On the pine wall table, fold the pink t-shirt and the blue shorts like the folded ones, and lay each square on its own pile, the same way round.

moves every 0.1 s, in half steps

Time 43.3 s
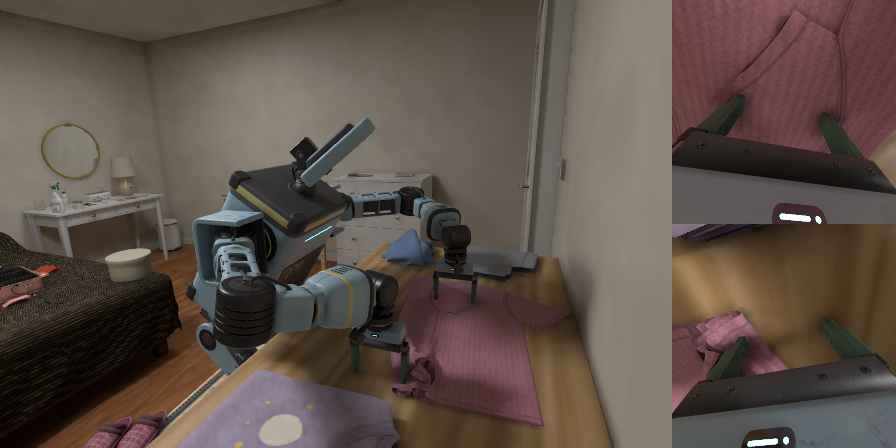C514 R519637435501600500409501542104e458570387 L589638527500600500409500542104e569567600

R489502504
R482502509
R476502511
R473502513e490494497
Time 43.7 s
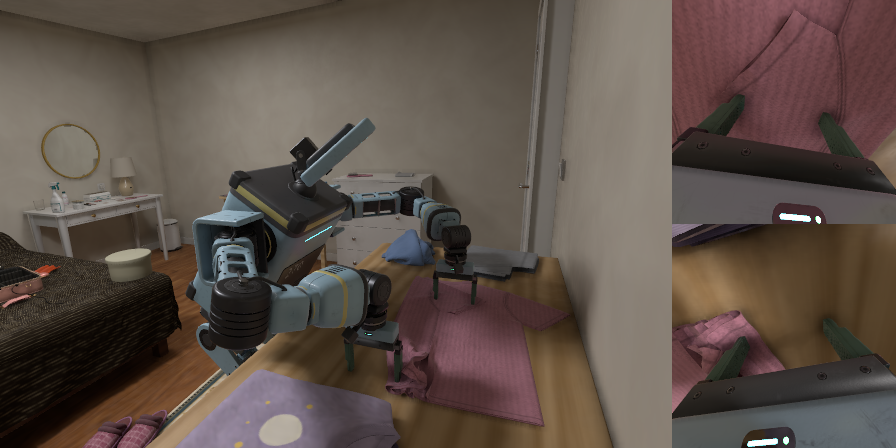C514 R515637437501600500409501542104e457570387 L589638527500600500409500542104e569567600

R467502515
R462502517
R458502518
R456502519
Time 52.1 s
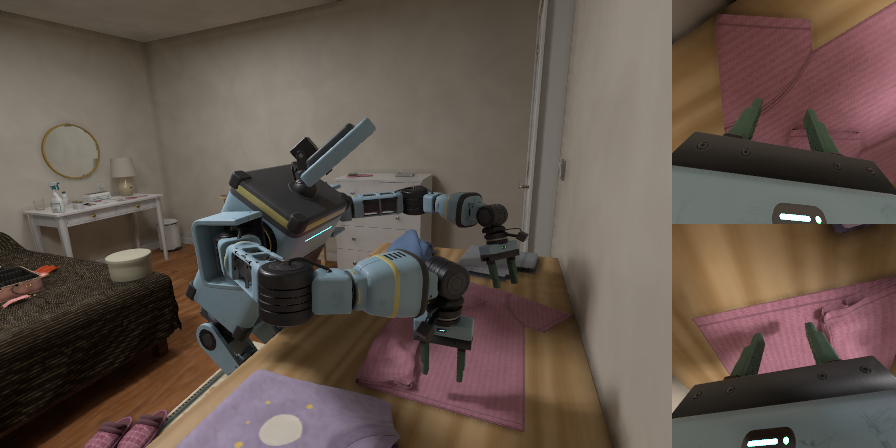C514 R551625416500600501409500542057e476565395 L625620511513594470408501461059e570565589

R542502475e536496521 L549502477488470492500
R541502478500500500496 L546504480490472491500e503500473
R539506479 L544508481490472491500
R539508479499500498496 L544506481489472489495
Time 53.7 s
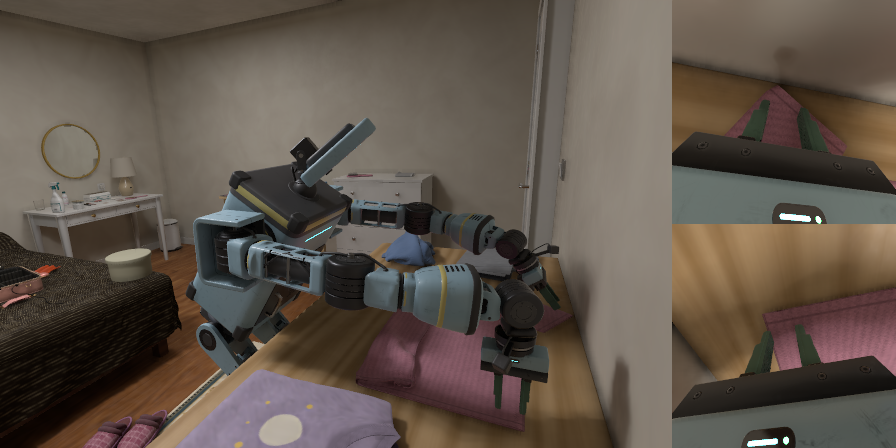C514 R578633401500600500409500542031e504572421 L656631497554580473455500411040e568575561

L511506496
R504500499
hold
hold
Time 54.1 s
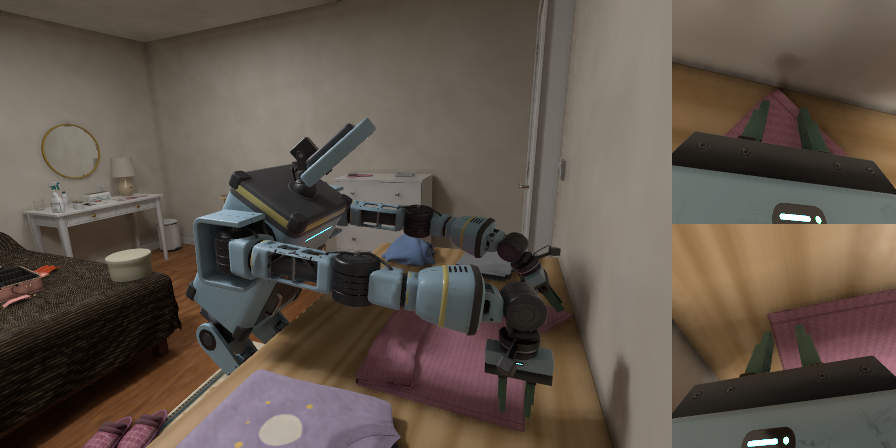C514 R579633400500600500409500542031e506573425 L657632496556579474458500409040e567576558

R498506501 L500506500
R497510499 L500510500
R495514498 L499514498
R495514498 L499514496
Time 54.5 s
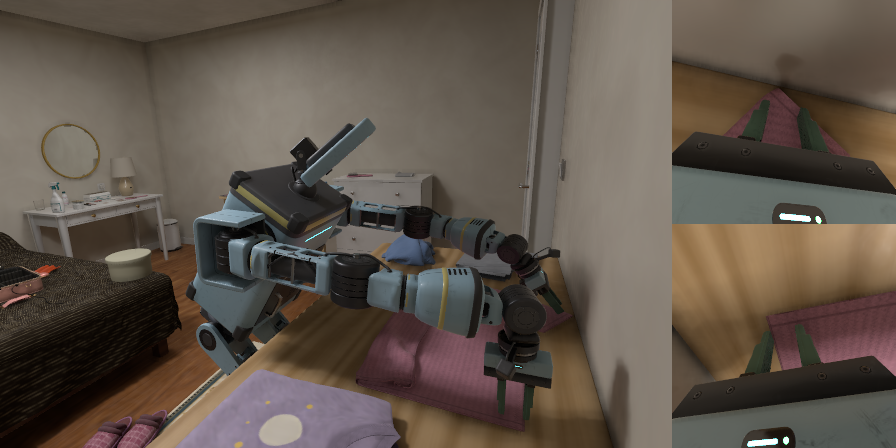C514 R579635400500600500409500542031e505574423 L658634496556579474458500409040e566578557

R494516496 L499516496
R497516497 L499514498
R497514497 L500514500
R496512500500500500497 L500512500
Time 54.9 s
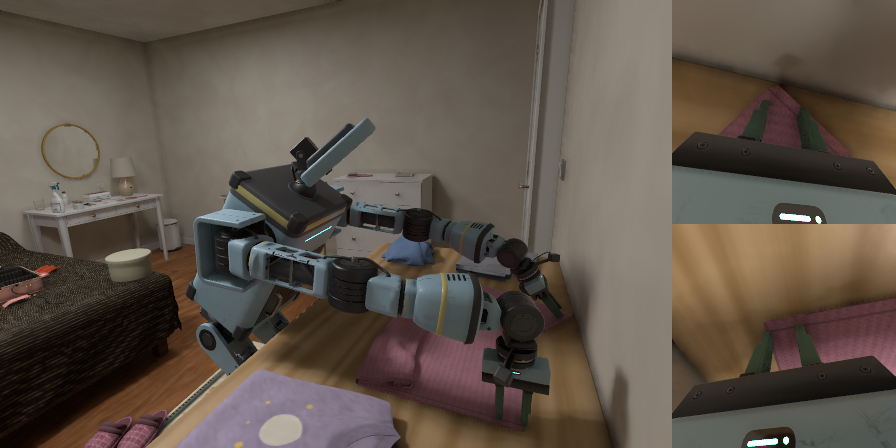C514 R578637400501600500409501542031e504575422 L657637496556579474458500409040e566580556

hold
hold
hold
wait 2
R499508498 L501504497500500500492
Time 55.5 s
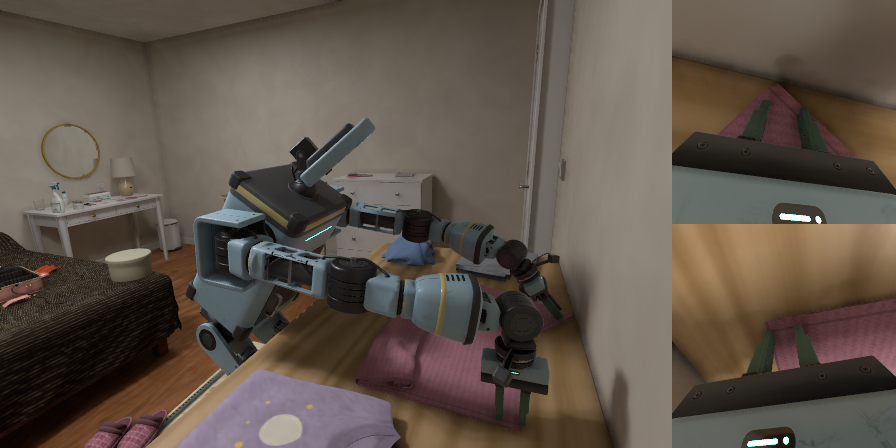C514 R578637400501600500409501542028e504575421 L657638496556579474458500409040e565580555

R499506498501500502496 L501504497500500500490
R497504499 L499504498
R497504499500500500491 L500504500501500502490
R496504500 L500504500501500502490
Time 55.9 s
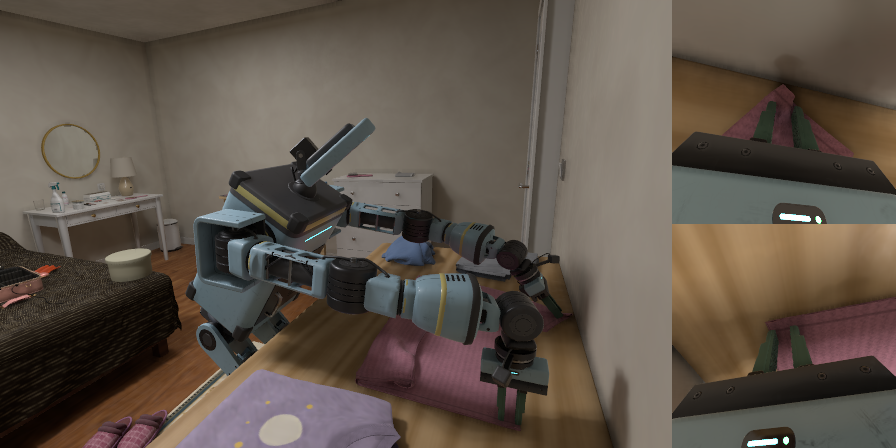C514 R577637400500600501409500542018e504575421 L657638496556579474458500409020e565580555

R496504501500500500496 L500504500500500500496
R496506501
R496506501500500500495 L500504500500500500494
R496504501
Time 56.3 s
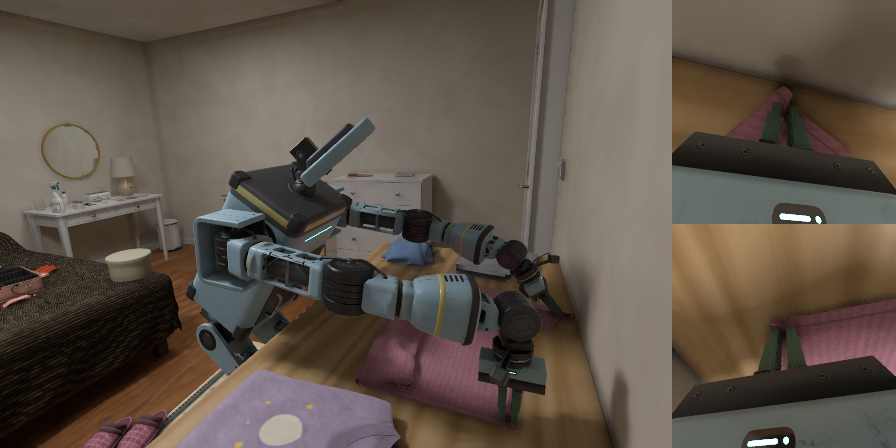C514 R576637400500600500409500542008e502575419 L657638496556578473458500409011e565580556

R496506501500500500497 L500504500501500502496
R494506502
R494506500
R494506502
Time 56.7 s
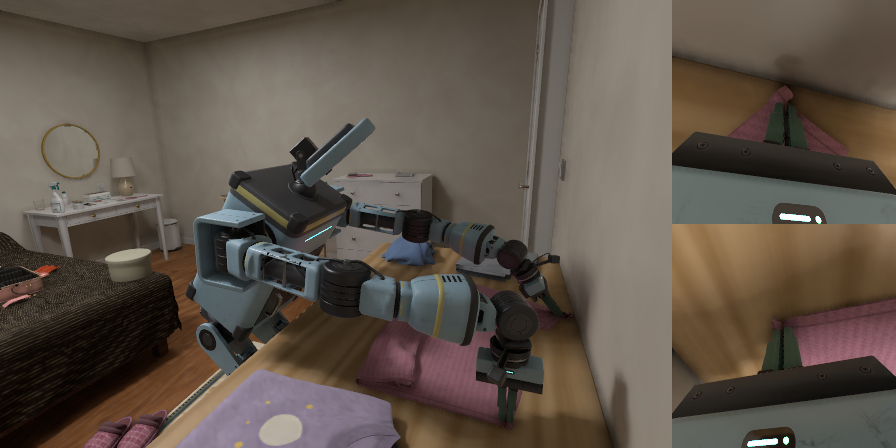C514 R576637400501600500409500542003e500574416 L657638496556579473458500409005e565580555

R494506502
hold
hold
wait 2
R498504501 L501502502
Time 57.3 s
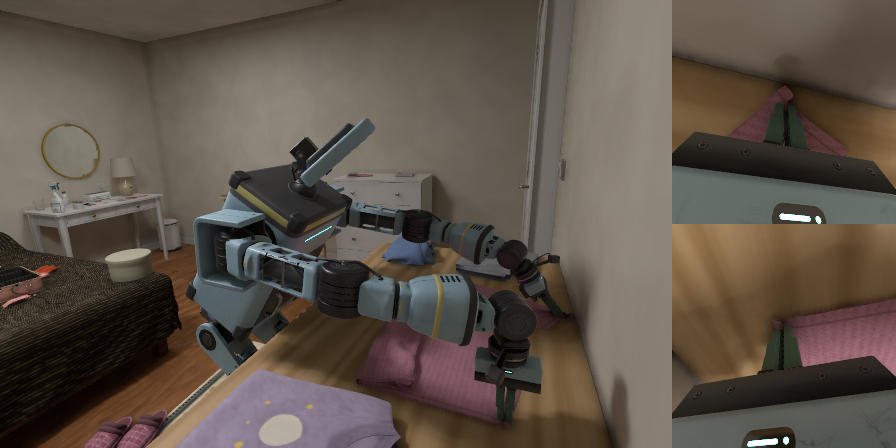C514 R575637401501600500409500542003e499574415 L657638496556579473458499409005e565580555

R498500501497500499500 L497490503
R498496501497500497500 L491476505e516472530
R496490501499500496500 L488462507501500502500
R496486501498500494500 L482458509501500504500
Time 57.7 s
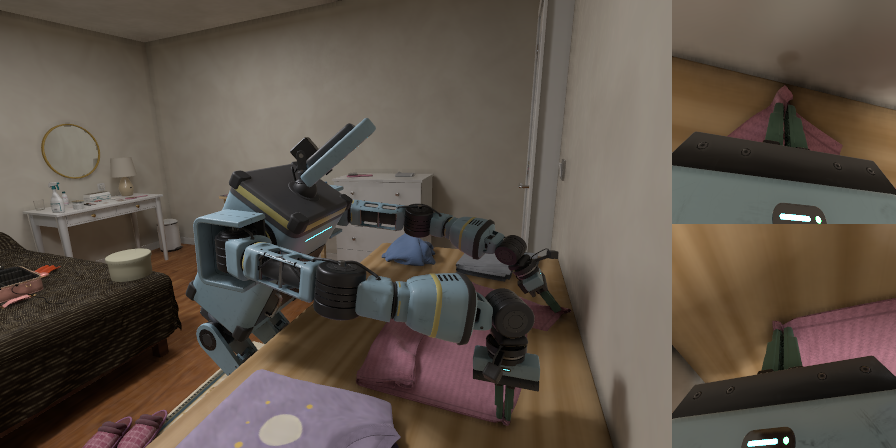C514 R575636401502600499409503542003e497573413 L656633497555579474457500409005e568575561

R496486501497500493500 L480456510
R494484502497500493500 L476454511501500504500
R495484504497500493500 L473450513501500504500
R493484505497500493500 L469448514501500504500
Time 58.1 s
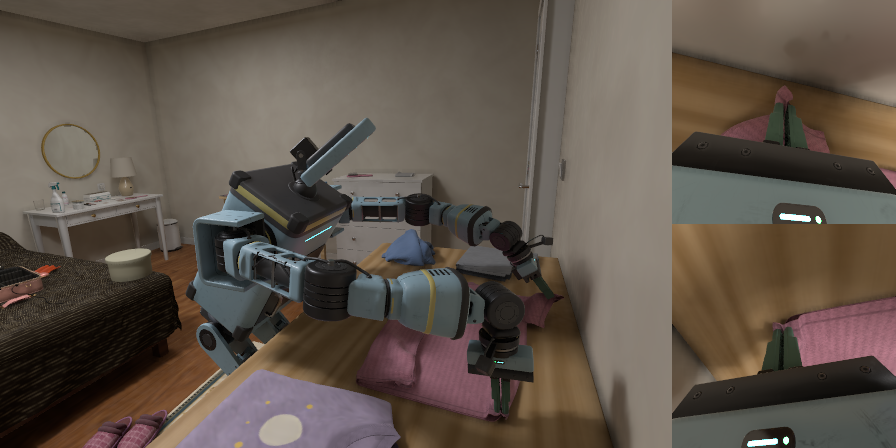C514 R574633401508600496410509542003e492571407 L650623499554581475458500409005e570568570

R491484505497500493500 L465450515501500504500
R491484505496500491500 L462450517501500504500e502456540
R490486506496500489500 L456452519501500504500
R487486505496500489500 L450452521501500504500
